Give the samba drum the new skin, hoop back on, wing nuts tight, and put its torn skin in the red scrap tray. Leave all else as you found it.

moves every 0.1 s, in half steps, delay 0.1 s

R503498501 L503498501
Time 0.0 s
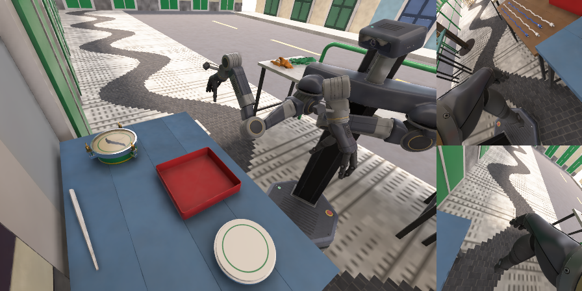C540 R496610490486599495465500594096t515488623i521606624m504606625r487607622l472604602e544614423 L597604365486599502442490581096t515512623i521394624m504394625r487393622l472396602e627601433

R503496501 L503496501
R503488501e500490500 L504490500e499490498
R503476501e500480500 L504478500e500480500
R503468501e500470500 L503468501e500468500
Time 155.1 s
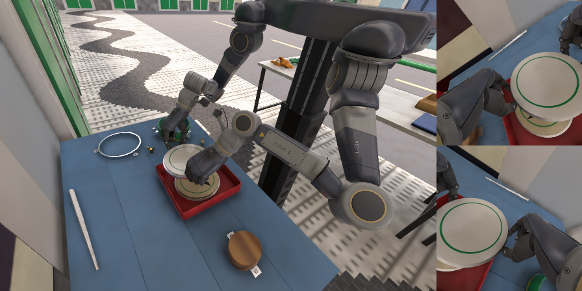C540 R468615386511598485420500441016t512526624i515570625m506543572r490540564l479539558e498600479 L492615351491598516586500552016t513474624i515431625m506457572r490460565l479460558e581581309

B494470495
B491460493
B489451491
B488445490
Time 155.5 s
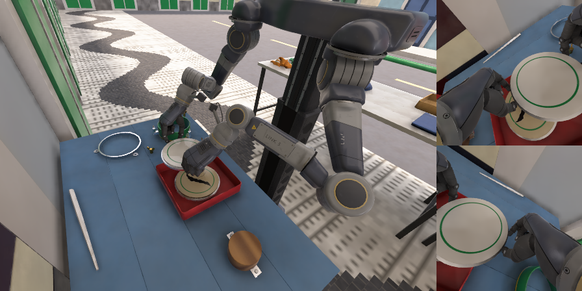C540 R464614398510598486419500442016t512526624i515570625m506543572r490540564l479539558e495600491 L487615362491598516586500550016t513474624i515431625m506457572r490460565l479460558e575581320

B487440489
B487439489
B487440489
B487443489
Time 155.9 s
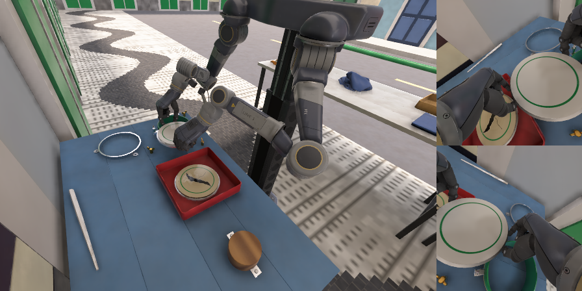C540 R453614427510598485417500444016t512526624i515570625m506543572r490540564l479539558e487600518 L475615391491598516588500547016t513474624i515431625m506457572r490460565l479460558e562581344

B488448490
B490456492
B493465494
L504500498 B495476496
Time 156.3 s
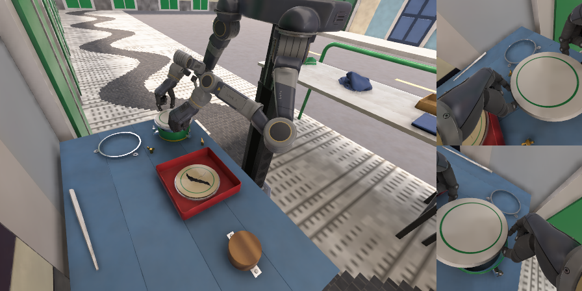C540 R444615454510598484415500447016t512526624i515570625m506543572r490540564l479539558e481600543 L466614417492598516589500545016t513474624i515431625m506457572r490460565l479460558e551581367

B498488498
hold
hold
hold
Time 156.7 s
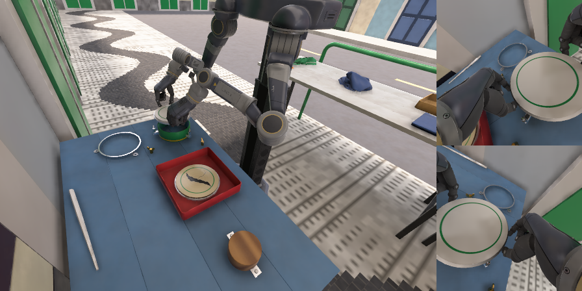C540 R442615461510598484415500448016t512526624i515570625m506543572r490540564l479539558e479600550 L463615423492598516590500544016t513474624i515431625m506457572r490460565l479460558e548581373

hold
hold
R509508500 L502506510
R514516496 L507516506
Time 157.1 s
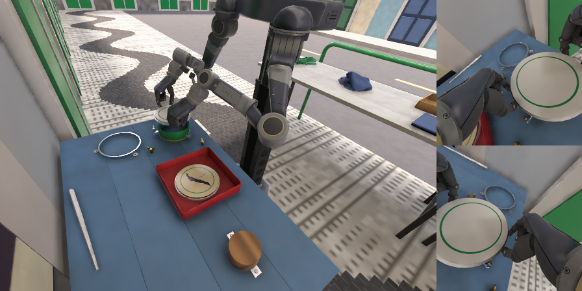C540 R442615460510598485415500448016t512526624i515570625m506543572r490540564l479539558e480600549 L463615422492598517590500544016t513474624i515431625m506457572r490460565l479460558e548581373

R514518493 L510520502
R514516493 L510516502
R511510495 L506510504
R507502497
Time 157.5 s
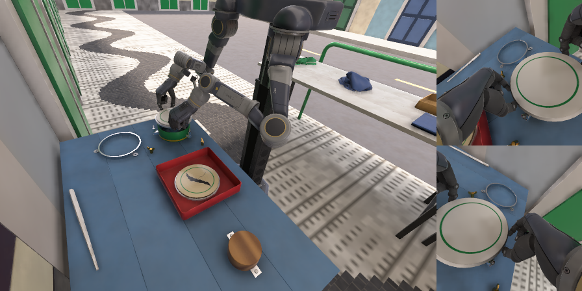C540 R444618460510598485415500448016t512526624i515570625m506543572r490540564l479539558e483601550 L465618422492598517590500544016t513474624i515431625m506457572r490460565l479460558e551582374

hold
hold
R503514496 L498512505
R503526496 L495526504
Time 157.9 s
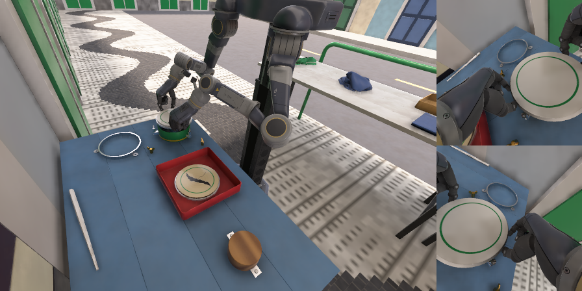C540 R444619460510598485415500448016t512526624i515570625m506543572r490540564l479539558e483601550 L465619422492598517590500544016t513474624i515431625m506457572r490460565l479460558e552583374

R503526496 L497526504
R503518496 L498520505
R505516496 L501514506
R505514497 L501514506
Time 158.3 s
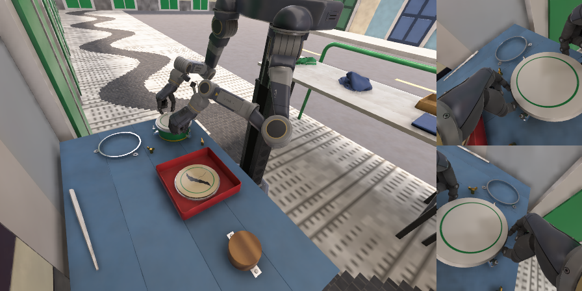C540 R443624460510598485415500447016t512526624i515570625m506543572r490540564l479539558e485601551 L464624422492598517590500544016t513474624i515431625m506457572r490460565l479460558e553584375

R505512497 L501514506
R505512497 L502512504
R501506506 L505506496e508494494
R495500513 L510500489e513490490
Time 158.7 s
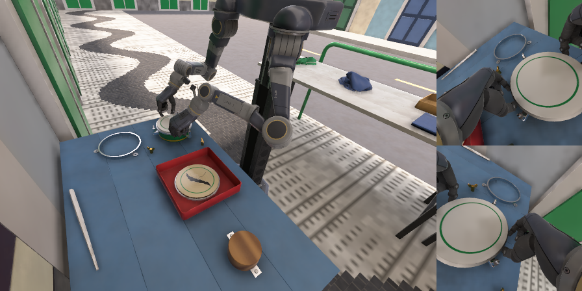C540 R443627459510598485415500447016t513526624i515570625m506543572r490540564l479539558e487601552 L464627422492598517590500544016t513474624i515431625m506457572r490460565l479460558e554585376

R497498512 L508498489e510492493
Lt500501500i500500501m500500502r500500501l500500501
R501498502
hold
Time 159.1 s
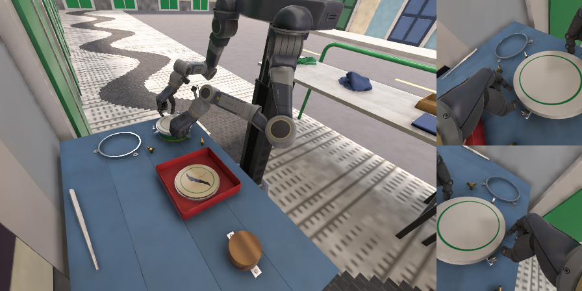C540 R443627461510598484415500447015t515526624i515570625m506543572r490540564l479539558e487600554 L465627420492598517590500544014t515473624i515432625m506457573r490460565l479460558e556584374

hold
hold
R502500499 L502498499
L504498498
hold
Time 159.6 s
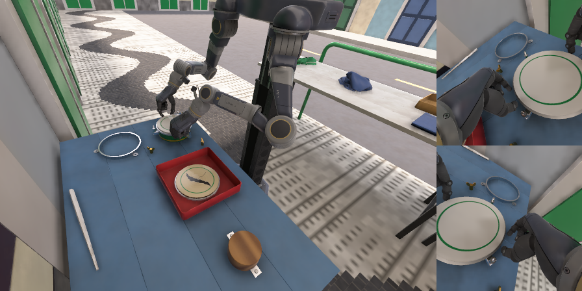C540 R442627461510598484415500447015t515526624i515570625m506543572r490540564l479539558e487601554 L465627420492598517590500544015t515475624i515432626m506457574r490460566l479460559e556584374

hold
hold
R501500502 L501500502
R499500503 L498500501
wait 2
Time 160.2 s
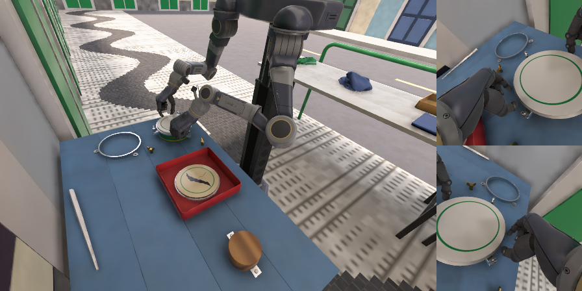C540 R442628461510598484415500447015t515526624i515570625m506543572r490540564l479539558e487601554 L465628420492598517590500544015t515475624i515432626m506457574r490460566l479460559e556583374

hold
R503474501 L501476502
R499452498 L497452499
R479446488497500499500 L481446487501500502500
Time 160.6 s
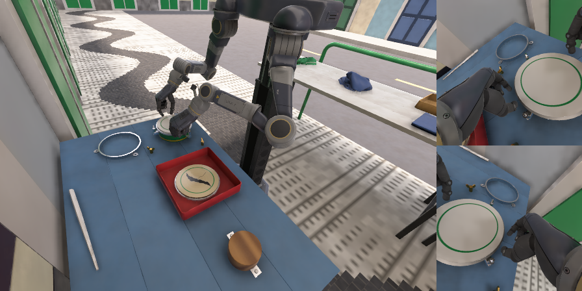C540 R442624461510598484415500447015t515526624i515570625m506543572r490540564l479539558e486601553 L465624420492598517590500544015t515475624i515432626m506457574r490460566l479460559e555583374

R458452476496500497500 L459452473504500503500
R436472462496500497500e419474469 L437470459505500502500e461472483
R420490452495500498500e416466471 L421490449e456472486
R414498448495500498500e425464467 L415498445504500503500e455476493
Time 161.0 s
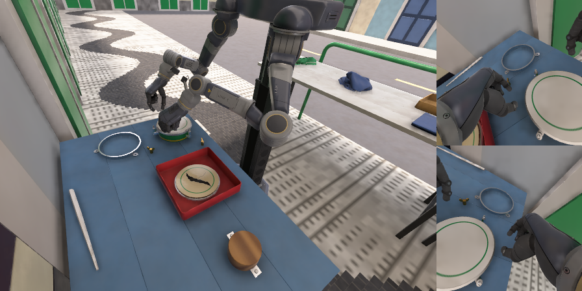C540 R431616455512598482415501447015t515526624i515570625m506543572r490540564l479539558e474598547 L454616413491598520590500544015t515475624i515432626m506457574r490460566l479460559e549578371

R415498447495500498500e433462461 L415498447504500505500e454478497
R416498449495500498500e438462458 L418498448504500505500e451476499
R414500450496502500500e444460456 L420498447504500503500e446476503
R414500450496502502500e448458450 L416498444504498503500e444476509
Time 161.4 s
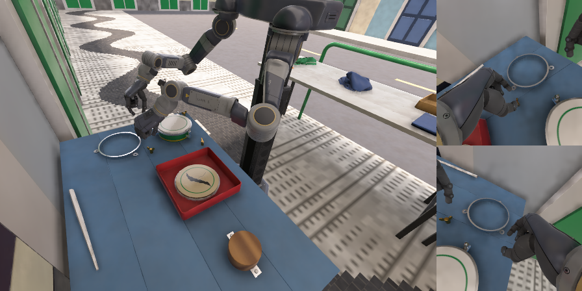C540 R412616443514597479415501447015t515526624i515570625m506543572r490540564l479539558e458589539 L434616401490597523590499543015t515475624i515432626m506457574r490460566l479460559e538573370

R416502449e454458444 L417502446504498503500e442478512
R424510456498500501500e464464446 L427510453e444482517
R437520465e474472450 L439520460499500503500e450488521
R459532479e490488465 L463532473
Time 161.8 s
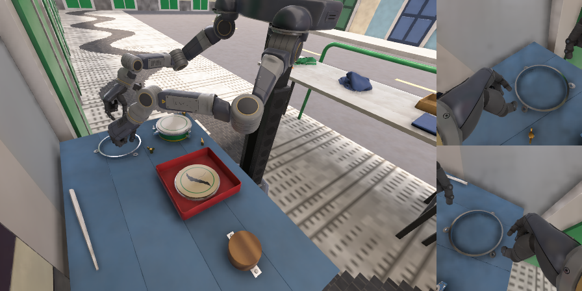C540 R394617431515596478415501447015t515526624i515570625m506543572r490540564l479539558e447580527 L417617390489596525590499544015t515475624i515432626m506457574r490460566l479460559e526568372

R481540493e501502479 L485538487
R494528501e503504492 L498526496
L503510501
R502500504
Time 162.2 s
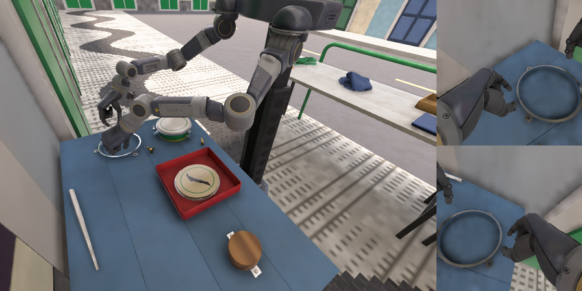C540 R390623429514596478415500447015t515526624i515570625m506543572r490540564l479539558e446579522 L413623388488596525590500544015t515475624i515432626m506457574r490460566l479460559e521569376

hold
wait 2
L504498503
R502498504
hold
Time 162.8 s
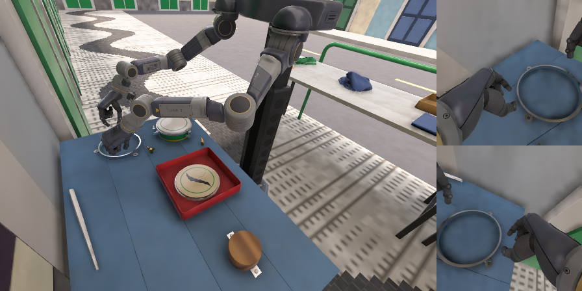C540 R390623429514596478415500447015t515526624i515570625m506543572r490540564l479539558e446579522 L413623388488596525590500544015t515475624i515432626m506457574r490460566l479460559e521569376

hold
R503500501
hold
R503508501 L503508501
R503522501 L503522501
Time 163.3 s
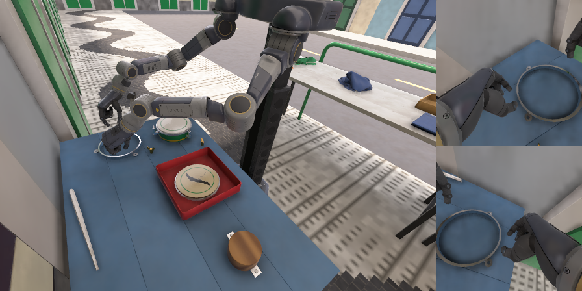C540 R390624430514596478415500447015t515526624i515570625m506543572r490540564l479539558e446579523 L413623388488596525590500544015t515475624i515432626m506457574r490460566l479460559e521569376

R503534501 L503534501
R502540499498502501500 L503542501
R504540498 L502540499500502500500
R504536500 L502536499
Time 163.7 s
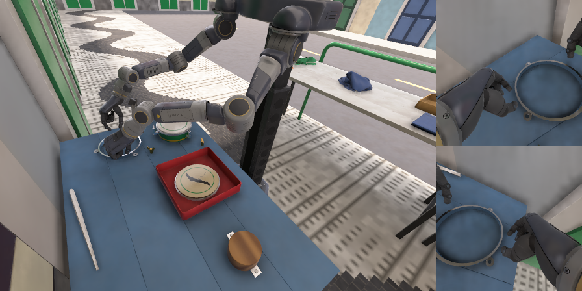C540 R390630429514596477415500447015t515526624i515570625m506543572r490540564l479539558e448582522 L413631388488596525590500544015t515475624i515432626m506457574r490460566l479460559e521572378

R504524498 L500524504
R507510492 L497508512
R511500490 L498500514
R509500491 L497500512
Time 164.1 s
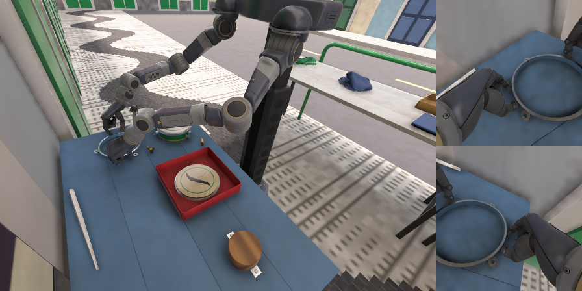C540 R390636428514596477415500448015t514527624i515570625m506543572r490540564l479539558e450583520 L412636388488596525590500543015t515475624i515432626m506457574r490460566l479460559e520574380

R507500492 Li500500499
hold
L500500509t502500500
hold
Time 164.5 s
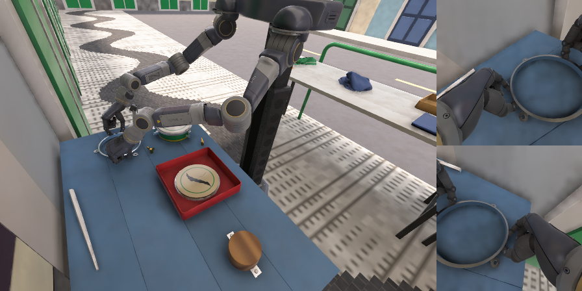C540 R391636428513596477415500448015t513527624i515570625m506543572r490540564l479539558e450583519 L412636389489596524590500543016t514475624i515431625m507457574r490460566l479460559e519574380

Lt503500500
R506494495 L500492509
R506480495 L500480509t502499500e496488495
R506464495 L497464508m500500499r500500499
R507452497 L500454509l500500499
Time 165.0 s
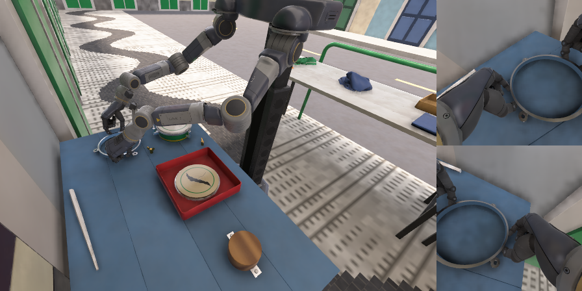C540 R391634428514596477415500448015t512526624i515570625m506543572r490540564l479539558e449583520 L412634389489596524590499543016t514474624i515431625m507457574r490460566l479460559e520573380

R507444497e484480503 L501444511
R506434495 L500434509
R515434499 L505432511
R528438507 L518440520e511480481
